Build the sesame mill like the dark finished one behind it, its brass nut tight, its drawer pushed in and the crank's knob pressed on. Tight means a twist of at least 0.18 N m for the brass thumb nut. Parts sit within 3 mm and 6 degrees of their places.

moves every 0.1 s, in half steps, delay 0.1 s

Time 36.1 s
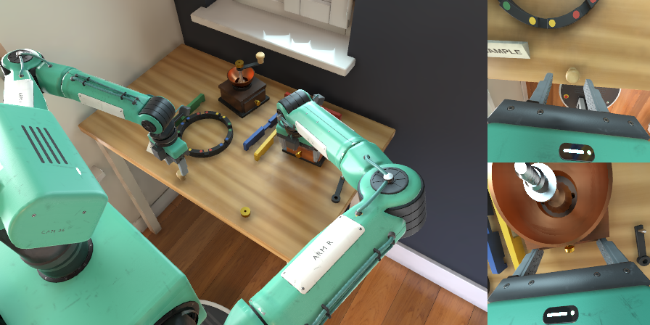C552 R523711428511598517584500446093e548633334 L430710415500600500574500433055e344639445

R505500504
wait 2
R503500500
R502500496
R501500494
hold
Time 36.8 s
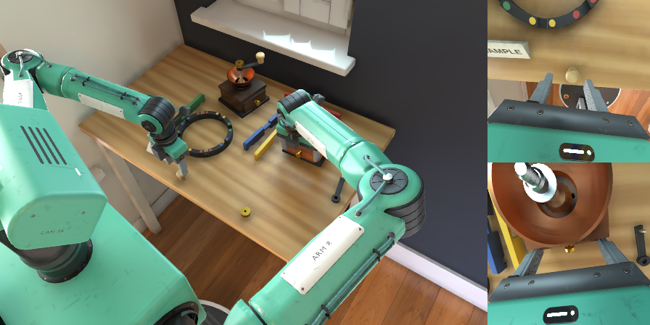C552 R523711428511598517584500446093e548634334 L430711415500600500574500433055e344639445

R503498498500498500500
R504498499
R504498502
hold
R505498504
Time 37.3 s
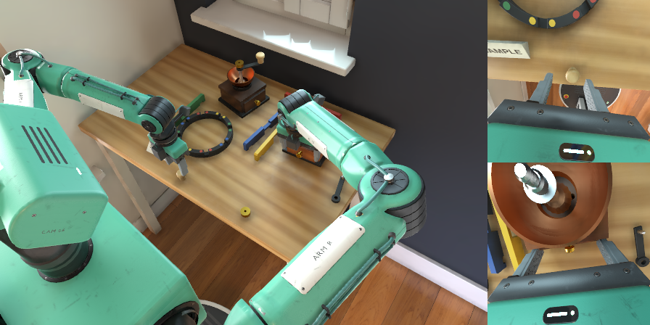C552 R523711427511598517585500447093e548634334 L430710415500600500574500433055e344639445

R504498502503502500500
hold
hold
R503498500
R502500499502502499517
hold
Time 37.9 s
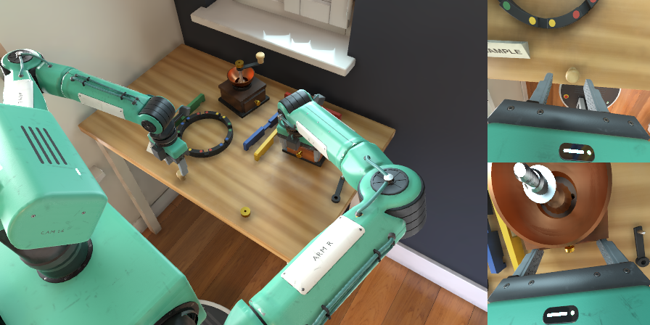C552 R523711427511598517585500447093e548634334 L430710415500600500574500433055e344639445

R500498497501500502500
R497488492501500502500 L505498496
R496476488 L508496494
R496460485 L509496493498500501500
R497450480 L508498494
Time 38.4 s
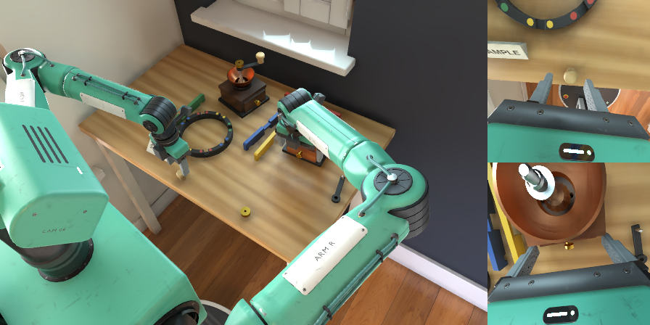C552 R523709426511598517585500447110e549632333 L431710415500600500574500433055e345639446

R517446469498502501500e514466476 L506498495
R540450457497502502500
R563452441495502504500
R575456430494502505500
R582458426492502503500
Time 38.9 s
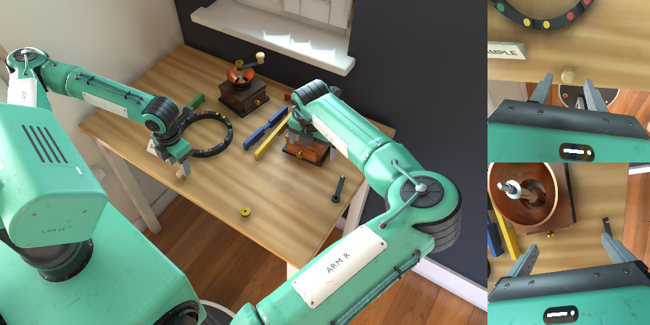C552 R532696416509598515584501446110e555625323 L432710415500600500574500433055e347639446

R581458428492502503460
R581456428492502503460
R582456426494504505460e526484429
R581458425492504506466e521484433
R581456425494502505500e519486433
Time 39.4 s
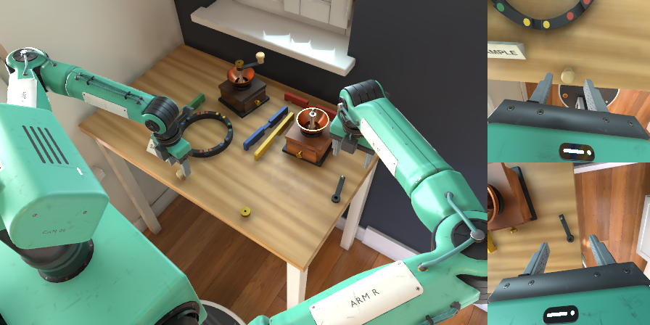C552 R553685397505599509583501444060e565620303 L432710415500600499574500433055e347639446

R579456426492502503500
R581456428492502503500
R579456429492502503500
R574460433494502505500
R558468448495502504500
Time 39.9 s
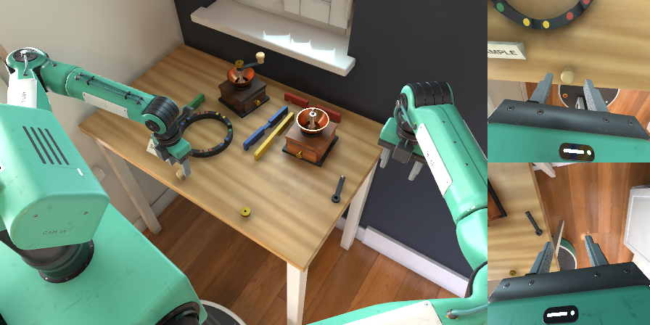C552 R574674378501600503582501442056e569618285 L432710415500600500574500433055e347639446

R536480465
R515490483497502500500
hold
hold
hold
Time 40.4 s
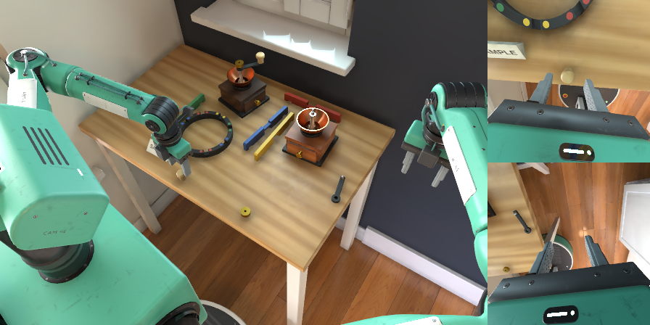C552 R581670372500600500581500441056e570617279 L432710415500600500574500433055e347639446

R499498498
L498500497
L496502498
L495508496
L495518496
L495526496
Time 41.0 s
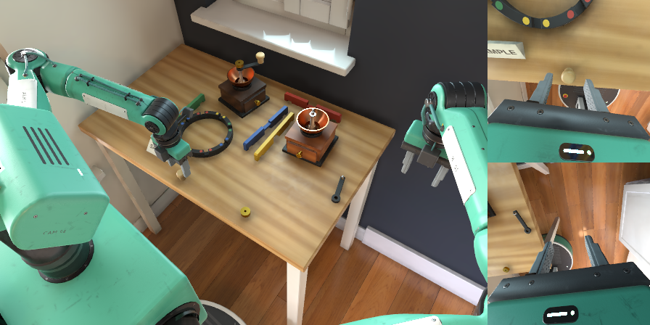C552 R581670372500600500581500441056e570617279 L432712414500600500574500433055e346639446

L497532500
L499530498
L499522498
L499510498502500499460
L499502498502500499460
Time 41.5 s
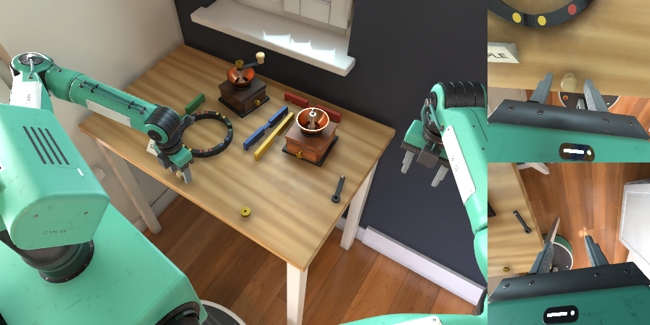C552 R581670372500600500581500441056e570617279 L431719414500600500574500433055e347642446

L499498498500500500460
L500498500500500500473
hold
hold
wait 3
L499492498
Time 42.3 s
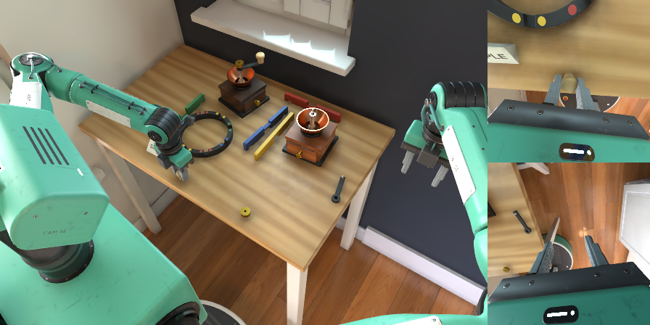C552 R581670372500600500581500441056e570617279 L431719414500600500574500433026e347643446

L500484497
L505472496
L513462497
L538460496500498500500
L565462495e574480521
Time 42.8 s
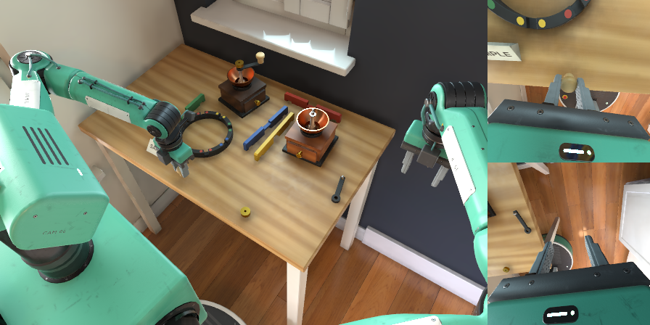C552 R581670372500600500581500441056e570617279 L433713414500600500574500433026e348641446

L588470493e604482523
Re498496504 L605476492500498500500e617484524
L611486490e621494515
L611492490499498498500e619494507
L609496491
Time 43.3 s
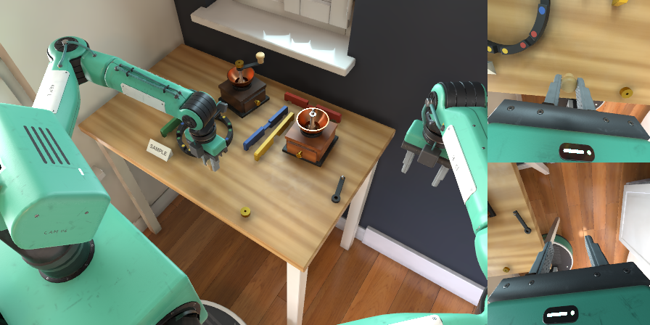C552 R582671372500600500581500441056e570616279 L459707413499600500575501434026e373637452

L612496492500498497500
L611500493502496499500
L611500493
L611498493500498497500
L609498491500498497500e602504469
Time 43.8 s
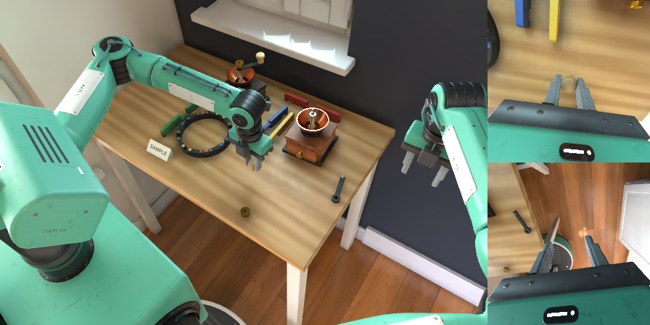C552 R582671372500600500581500441056e570616279 L489707411499600500577501436026e403637449

L609498494e599500464
L609498494500498500500
L609498494
L609500494500498497500
L610504496500498497500
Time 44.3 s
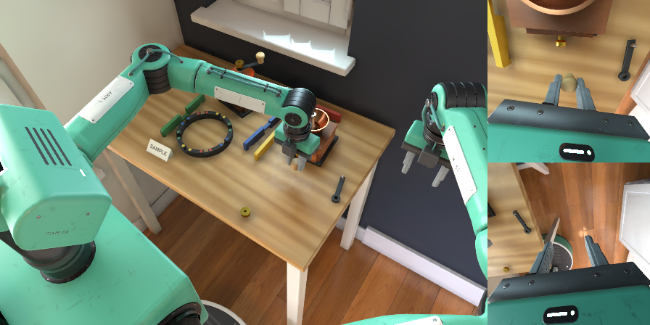C552 R582670372500600500581500441056e569617279 L518707410499600499578501438026e429639440

L608508495502498499500
L602512495502498499500e594514422
L590514496
L567512499500498497500
L543510500
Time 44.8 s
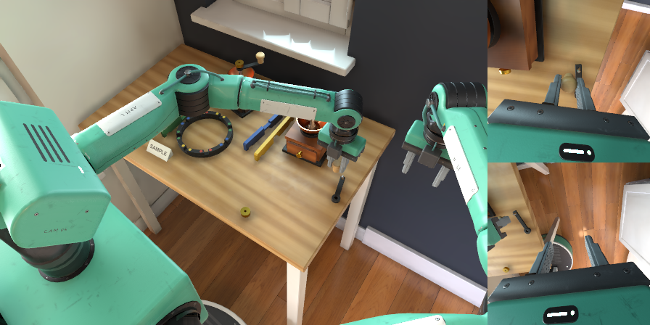C552 R582671372500600500581500441056e570616279 L545710408499600499579500439026e452642422

L518502504
hold
hold
hold
hold
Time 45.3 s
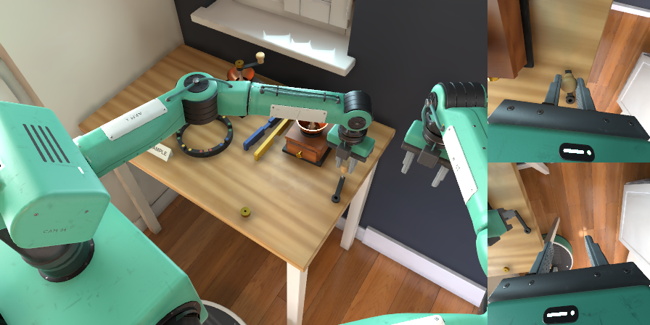C552 R581671372500600500581500441056e570616279 L550711409500600499580500439026e457644416

hold
hold
L496498501
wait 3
L495500496
L494502495
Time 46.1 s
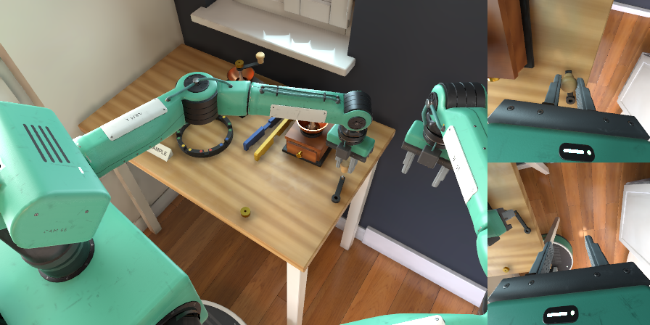C552 R582671372500600500581500441056e570616279 L549711409500600500580500439026e457644416

L492504493
L491508492
L492516493
L495522496
L496524498
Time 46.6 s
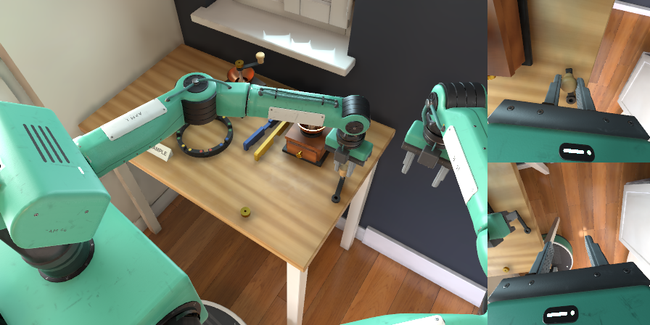C552 R582671372500600500581500441056e570616279 L548713407500600500580500439026e456645417

L496524498
L497520500
L497516500
L497518500
L497520500500500500500
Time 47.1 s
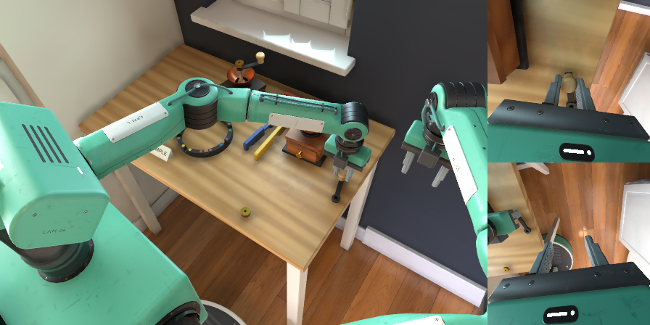C552 R581670372500600500581500441056e570616279 L548718407500600500580500439026e457648416

hold
hold
L496514501
L496506501
L496494501
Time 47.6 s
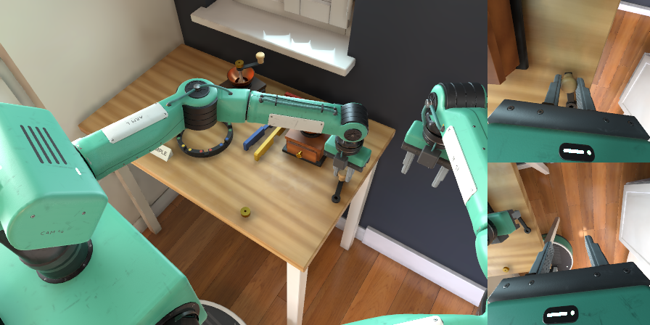C552 R582671372500600500581500441056e570616279 L548718407500600500580500439026e457649416

L497482500
L497476500
L496476498e503488498
Le505490496
hold
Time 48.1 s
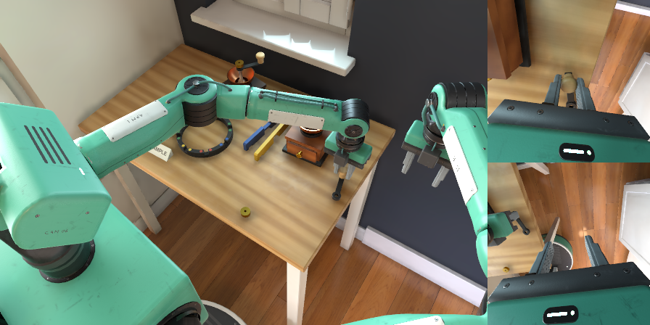C552 R582670372500600500581500441056e570616279 L548715407500600500580500439026e456647417

hold
hold
L497482500
R497498500 L497466500
L496438501
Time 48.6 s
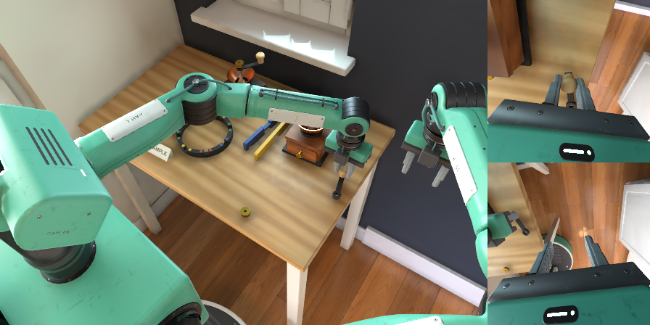C552 R582671372500600500581500441056e569617279 L548713407500600500580500439026e456645417

L496420501500504500500
L494418505500518500500
L491432507500534500500e494466502
L485450514500552500500e492472506
L483464518500564500500
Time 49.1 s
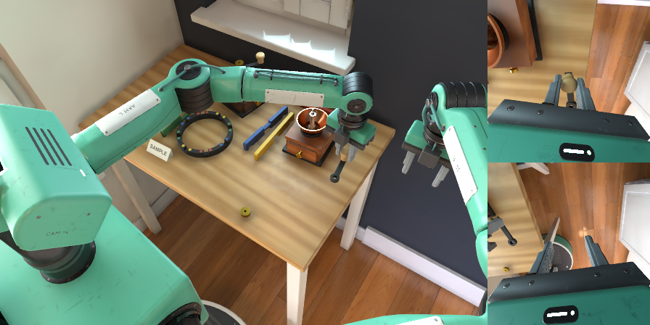C552 R582670372500600500581500441056e569617279 L548696408500600500571500430026e455636419

L483472521499570498500
L485472519499572498500
L483472518500572500500
L482472519500572500500e491486507
L483472521500572500500
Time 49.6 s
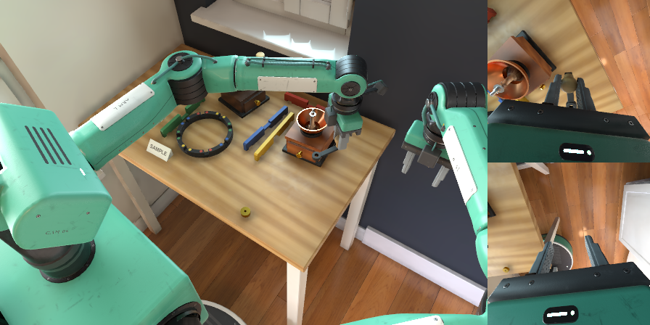C552 R582671372500600500581500441056e570616279 L544688413500600500510500401026e451633422

L485472519502570499500
L485474519502570499500
L483474521500572500500
L482472519500572500500e492490506
L482472519499570498500e491488507
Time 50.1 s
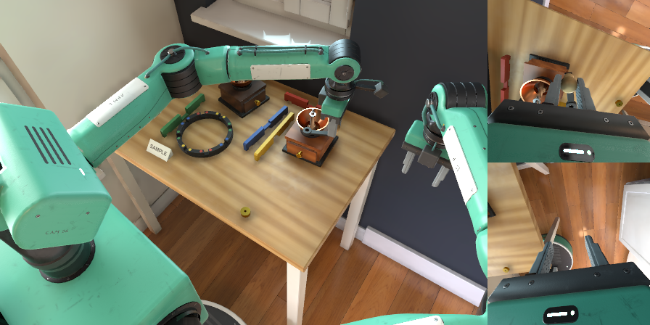C552 R582671372500600500581500441056e570616279 L540681419500600500448500415026e448630425

L483474518500568500500e491492505
L485476517500562500500e497494502
L489480511500548500500
L492486509500532500500
L494494505
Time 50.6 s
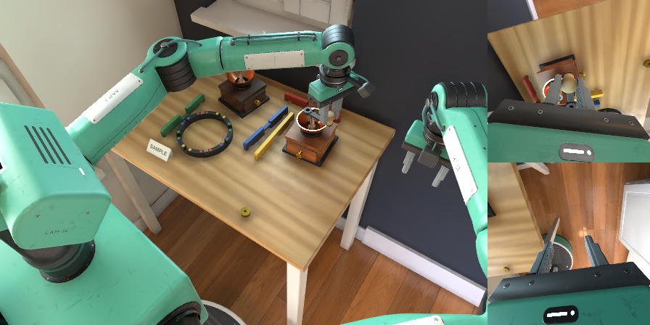C552 R582670372500600500581500441056e570616279 L537676423500600500413499450026e444627428

L496496501502504499500
hold
hold
L499498506
L506500511
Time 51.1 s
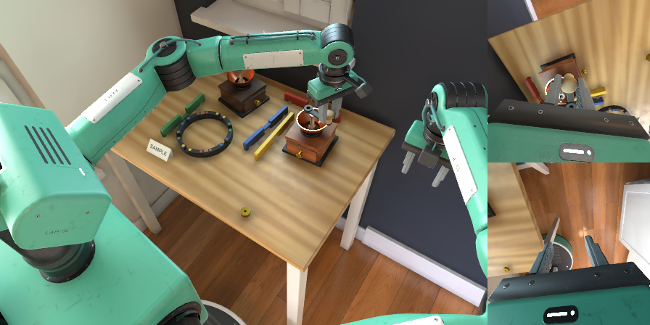C552 R582671372500600500581500441056e570616279 L537675423500600500410500456026e444627428

L513504517
L516508521
L511516517
L506524511
L501526504
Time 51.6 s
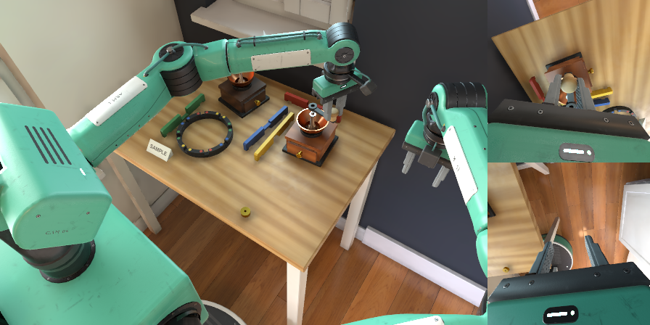C552 R582671372500600500581500441056e570616279 L541678427500600500410500456026e447629425

L498526501
L496520498
L494512499
L496502501
hold
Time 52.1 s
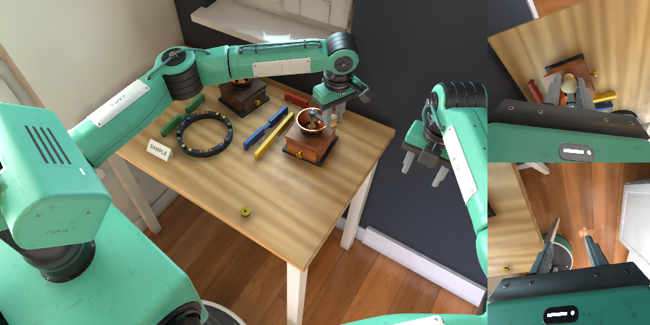C552 R582671372500600500581500441056e570616279 L541684428500600500410500456026e448633426

hold
L497500500
L496500498502500503500
L498502497508500507500
L499504498511500507500
L499506498512500509500
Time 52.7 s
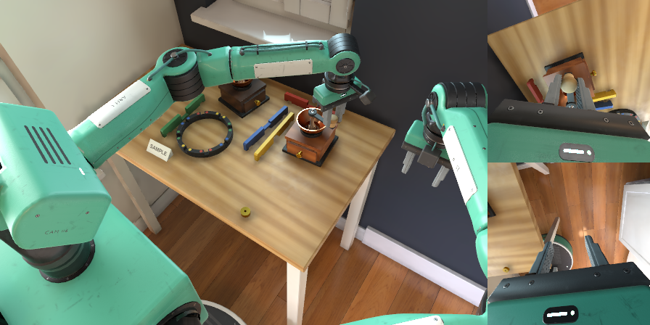C552 R582671372500600500581500441056e570616279 L541685428497600503410499456026e449632424

L496504498510500510500
L498504497509500508500
L497502500505500504530
hold
hold
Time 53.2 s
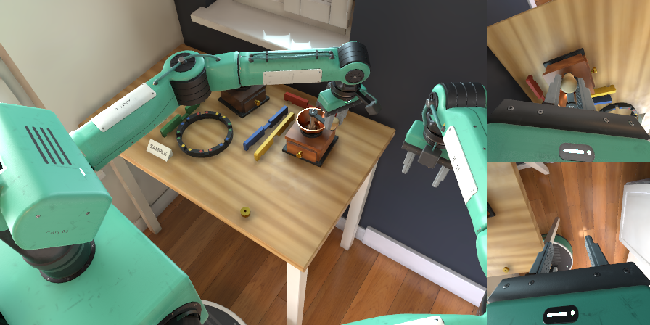C552 R582671372500600500581500441056e570616279 L542686428491599511410496456026e453632420

L496488498500500500500e508490491
L496476498
L494458495500498500500
L487450493500494500500
L464458477499482498500
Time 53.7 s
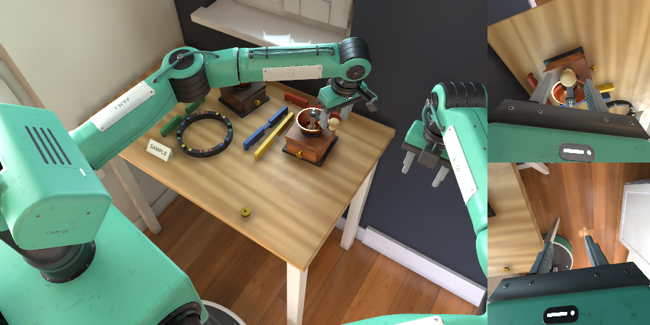C552 R582671372500600500581500441056e570616279 L541683428490599511410496456056e453629420

L441478460498468497500
L422506449496456495500e442502555
L415528442495452496500e434514556
L415546439495450496500e438526551
L417556438495450496500e443530544
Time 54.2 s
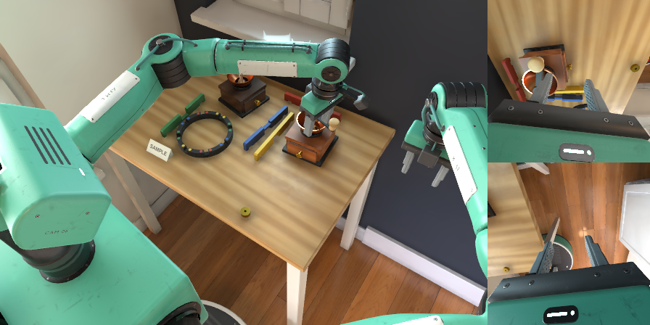C552 R581670372500600500581500441056e570616279 L527679417491599506427498432056e440627431

L415562439498450497500
L415562439498450497500
L416562441496450495500
L418560442498452494500
L416560441499452496500e454526523
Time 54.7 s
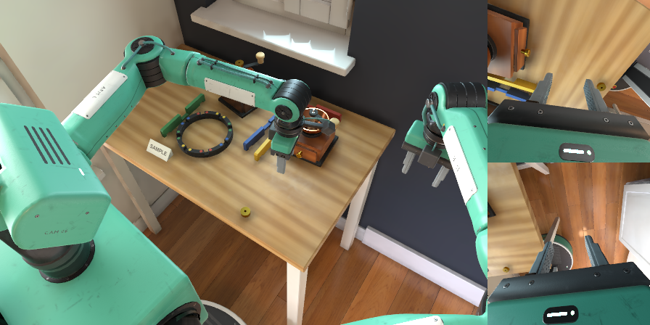C552 R582671372500600500581500441056e570616279 L505695401494600501464499407056e425634441

L416560441499452496500
L422558444499452496500
L426554446499456496500
L441542460500466497500
L459526473502478499500
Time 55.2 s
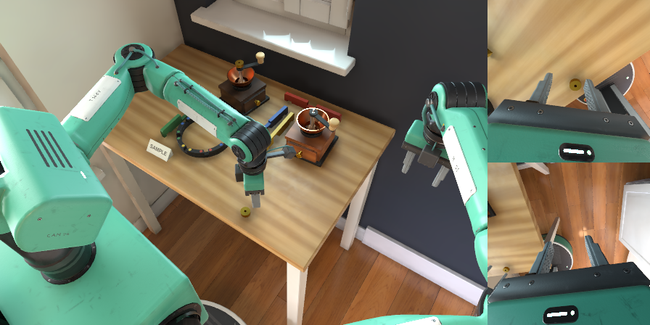C552 R582670372500600500581500441056e569617279 L485710386499600499506499400056e415642446

L480512487500488500500
hold
hold
hold
L496500498500498500500
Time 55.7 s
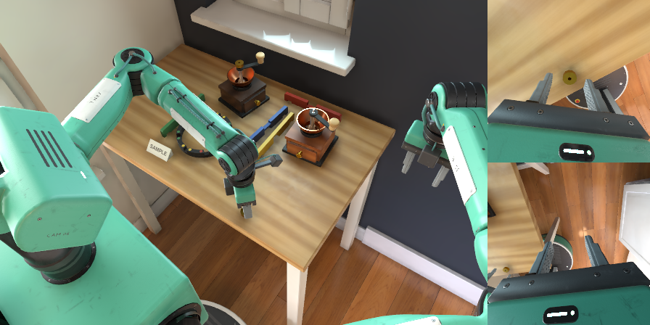C552 R582671372500600500581500441056e569617279 L480714383500600499517499401056e414645446

L495504496500494500500
L494510495500490500500
L494516495500488500500
L495524496
L496528498500496500500
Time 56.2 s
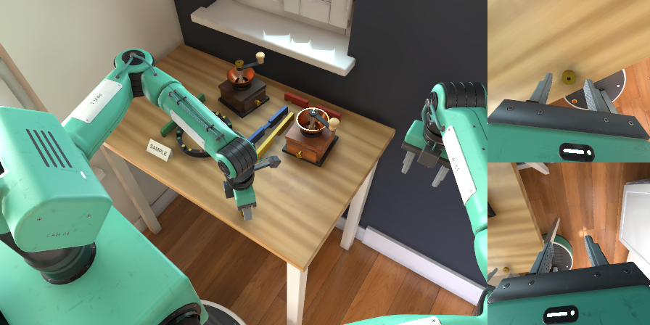C552 R582670372500600500581500441056e569617279 L479716382500600499523499403056e414646446

L497522500
L497514500502500499460
L497506500502500499460
L497502500500500500460
L498498501500500500465
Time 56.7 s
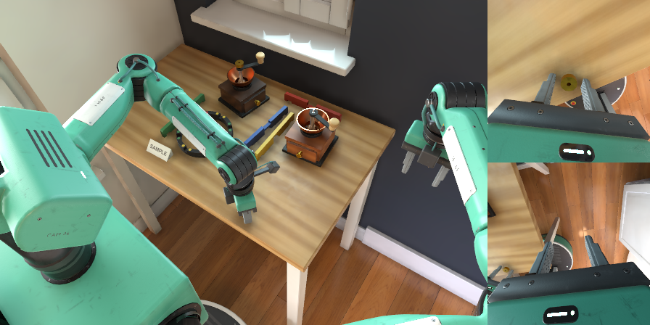C552 R582671372500600500581500441056e569617279 L479721382500600500525500403035e414649446

hold
hold
L499498498
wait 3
L497492500
L497484500
L500472503500498500500
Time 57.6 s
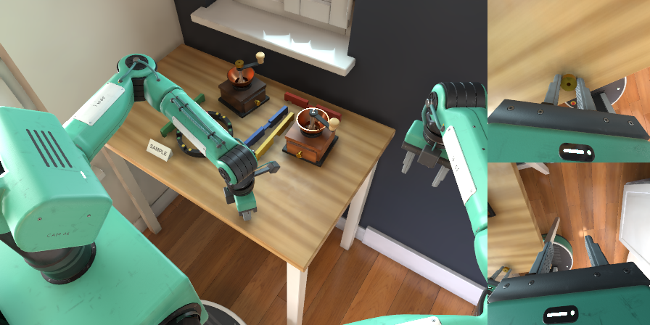C552 R582671372500600500581500441056e569617279 L479721382500600500525500403027e414649446

L505462506500496500500
L517454522499488498500
L531450540499480498500
L544452557500472500500e497472502
Re499500506 L555452568500466500500e504470499
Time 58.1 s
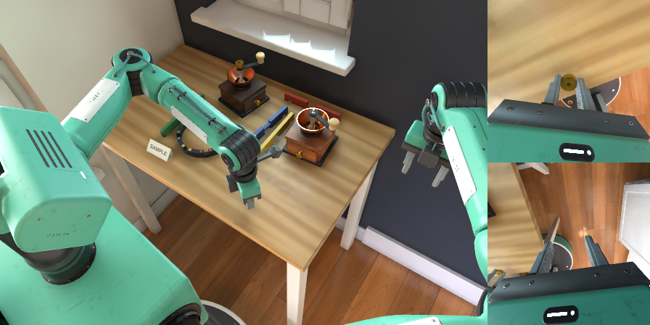C552 R582670372500600500581500441056e569617279 L482712385500600500530500405027e413644447

L559452573500462500500e506476498
L559452573500462500500e514482495
L560450575500462500500e515478493
L559452573500464500500e523476490
L559452573502464499500
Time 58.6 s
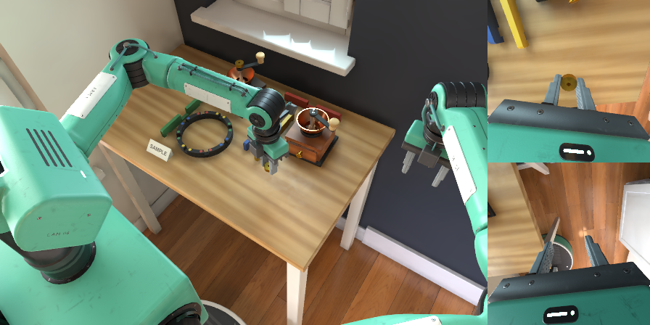C552 R582670372500600500581500441056e569617279 L498699406500600499562500421027e415637446

L559452573502464499500
L558454572502462499500
L559452573502462499500
L559452573500464500500
L559454573500464500500e554478468
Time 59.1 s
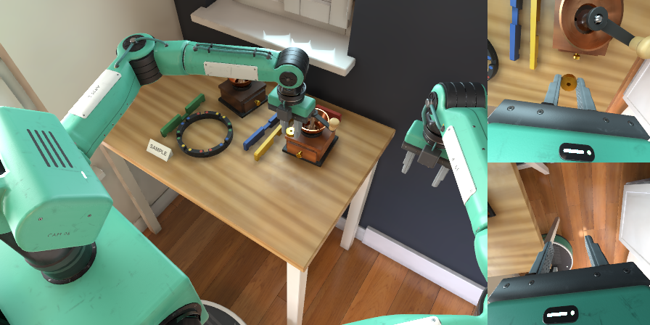C552 R582671372500600500581500441056e569617279 L515687425500600500584500446027e423632442

L557460570502464499500
L552468564502466499500
L539482551502474499500
L524490532502484499500
L509496515
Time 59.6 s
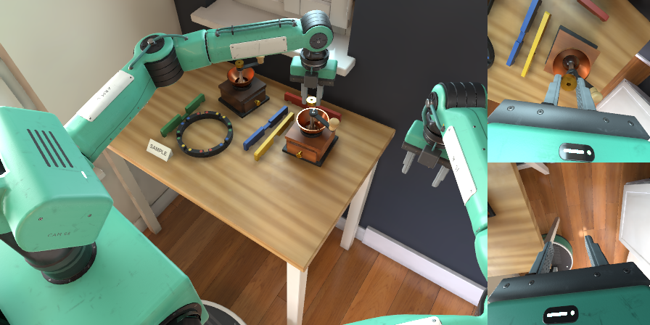C552 R582671372500600500581500441056e569617279 L529678443500600499596500474027e436629434

hold
hold
hold
L497498492
L496500488
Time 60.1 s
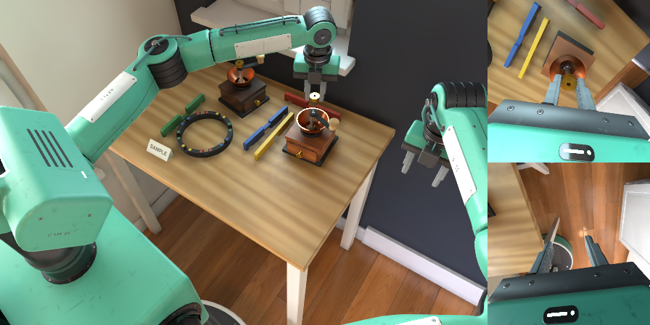C552 R582670372500600500581500441056e569617279 L531678445500600500597500476027e438629433

L494502482
L491504479500498500500
L494508482
L494514489
L496518495
